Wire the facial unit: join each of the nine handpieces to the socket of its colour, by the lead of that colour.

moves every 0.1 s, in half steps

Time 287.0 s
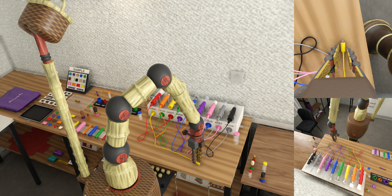C535 R536822545499600500431500427022e493661522

R496510500
R497500499
R497496499
R497496499500500500478
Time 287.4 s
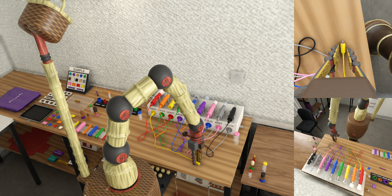C535 R536824545500600500431500427022e494663522

hold
hold
hold
hold
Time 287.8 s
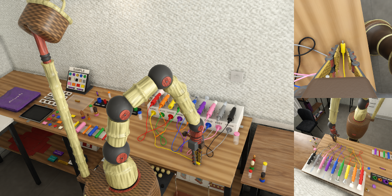C535 R536824545499600500431500427017e494663522

hold
hold
hold
hold
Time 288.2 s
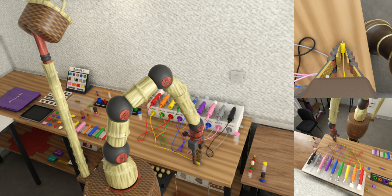C535 R536824545499600500431500427013e494663522

hold
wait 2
R497474499
R494446502500498500500
R487410511500486500500
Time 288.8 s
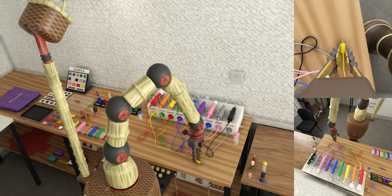C535 R536819545500600500432500427012e491659521

R478386521500472500500
R468374534500454500500
R458382548500438500500
R443408569500426500500
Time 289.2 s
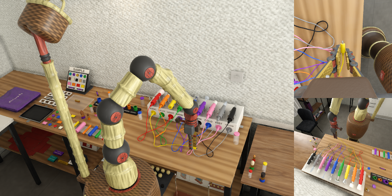C535 R530795552501600500457501410012e474645516

R430438587499420503500
R424466598501418502500
R423484602501416502500
R425494601503416501500
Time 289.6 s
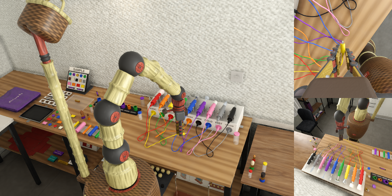C535 R515787572501600500514499401012e464642520

R428500602503416501500
R433506609501418502500
R440508617501420502500
R452512627503426501500
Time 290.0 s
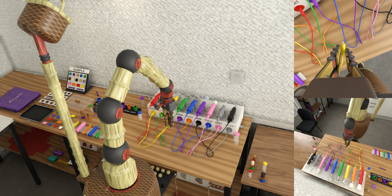C535 R502788595502600500566499425012e461645532

R469514632503436501500
R488514631503454501500
R503516625503474501500
R512516609503488501500
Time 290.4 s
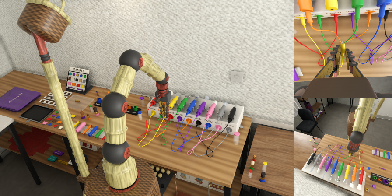C535 R498791622501600500588499452012e463655550

R512516587
R513514561
R512512538
R509506518
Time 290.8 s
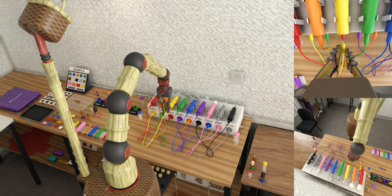C535 R501795637501600500589499453012e465663559

hold
R501498497502500499500
hold
R501498497
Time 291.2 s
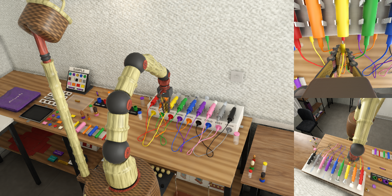C535 R501795638501600501589500453012e466663560

hold
hold
R503496497
hold
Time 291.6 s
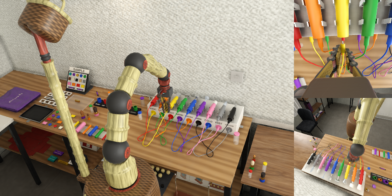C535 R502795638501600501589499453012e466663560

R502496495
hold
hold
hold
R502496499
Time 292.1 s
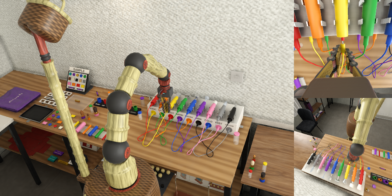C535 R502795637501600501589499453012e466663560

R504494505
R505494507
R505496507
R505496507
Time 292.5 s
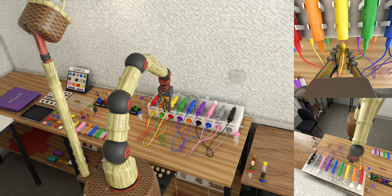C535 R503795639501600501589499453012e466664561

R507496508
R507496508
R507496506502500499500
R505494509
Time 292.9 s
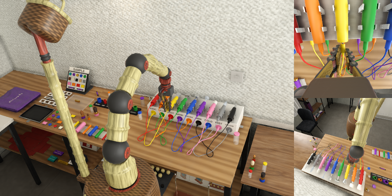C535 R504795641501600501589499454012e467665562

R509492512504500499500
R509492514504500499500
R510492515506500498500
R512490519
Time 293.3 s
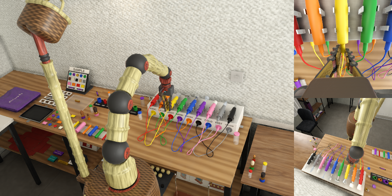C535 R504795642501600501589500453012e467666563

R512490521
R512490519507500497500
R512490519
hold
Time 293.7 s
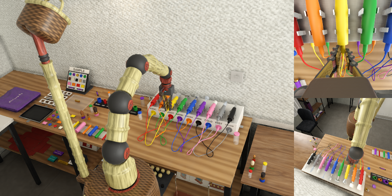C535 R505795642501600501589500454013e468667564

hold
R503492503504500499500
R497496493502500499500
R496496489
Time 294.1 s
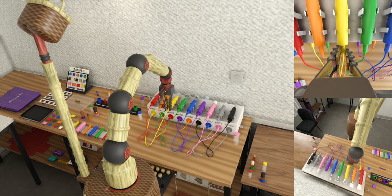C535 R505795642501600501589500454012e468667563

R496496491500500500500
R496496491
hold
hold
R500494496500500500500
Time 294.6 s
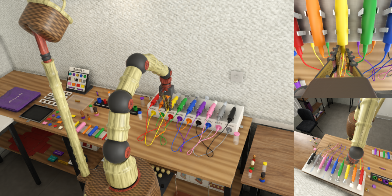C535 R505795642501600502589500454012e467665562

hold
hold
hold
R500494494500500500510
hold
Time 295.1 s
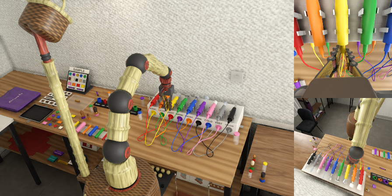C535 R505795642502600502589499454012e467666562

hold
hold
hold
hold
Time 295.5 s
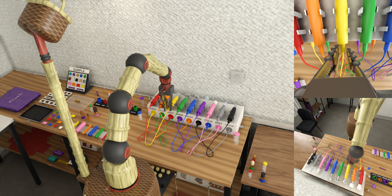C535 R504794642502600502589499454023e467665562

hold
hold
R499496498
hold
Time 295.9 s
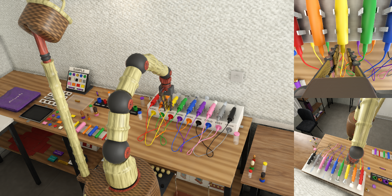C535 R504795642501600502589499454023e467666562

hold
R498476488
R496456472498500501500
R506442438
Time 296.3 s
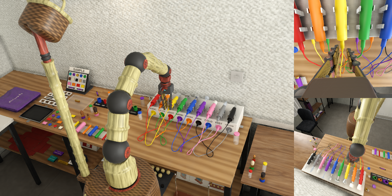C535 R504789639501600501589499454023e466662559

R524446405
R552462388501494502500
R575482388501486502500
R590500393498474501500
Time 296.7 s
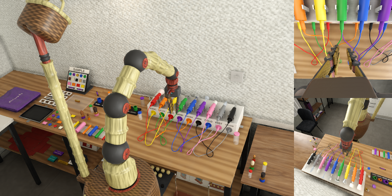C535 R515783616501600502592500460023e468653545

R596502399497464499500
R600504402497456499500
R605504406497450499500
R611506410497446499500
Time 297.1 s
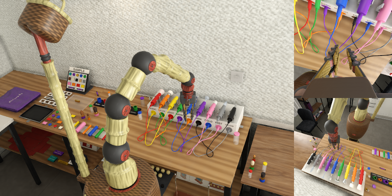C535 R536784596500600501600500492023e477651536

R616508417497442499508
R619508425497440499500
R620508428497438499500
R624508431499438498500
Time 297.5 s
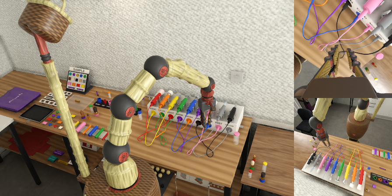C535 R561786581499600500594500534023e490656531

R624508433499438498500
R623508436499440498500
R624508438499442498500
R624510438499446498500
